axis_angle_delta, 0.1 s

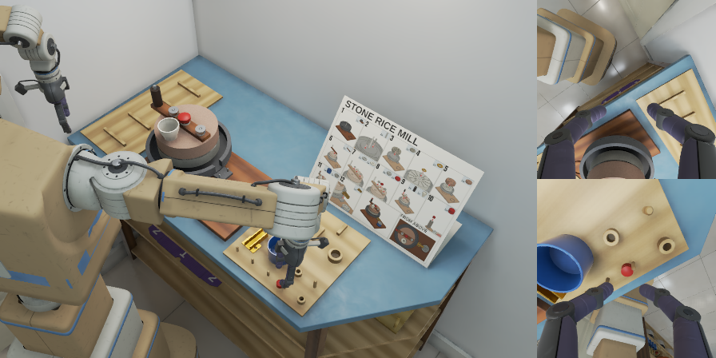R 169 -543 70, -8 20 -98, -93 -37 0, 32, tips 0 -24 146, 0 24 147. L 405 89 254, 0 0 -100, 88 48 0, 50, tips 0 34 146, 0 -33 147. Base. Camera -493 -644 1229, 63 13 -77, 20 -98 0

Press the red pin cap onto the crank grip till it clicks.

right position: -0.1 -0.1 -1.0; rotation: -0.64 -0.33 -0.70 0.8; gripper: 3.2; thumb: 0.0 0.0 0.0; index: 0.0 0.0 0.0
left position: 0.0 0.0 0.0; gripper: 5.0; thumb: 0.0 0.0 0.0; index: 0.0 0.0 0.0
base: 0.0 0.0 0.0
